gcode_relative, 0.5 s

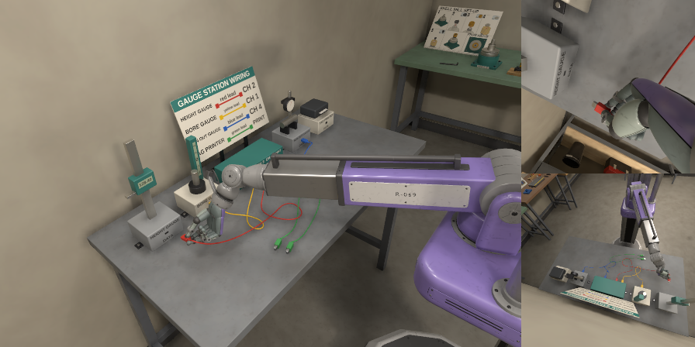R 724 396 952, 27 94 -21, -2 -22 -98, 1, tips 20 53 116, 20 73 124, 3 65 125, -8 25 75, -19 28 73. Base. Camera 21 808 1720, 56 -59 -58, -76 -65 -6

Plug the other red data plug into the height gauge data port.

G91 G1 X15.3 Y1.2 Z-17.7 A1.1 B-4.9 C-1.4 S0.0
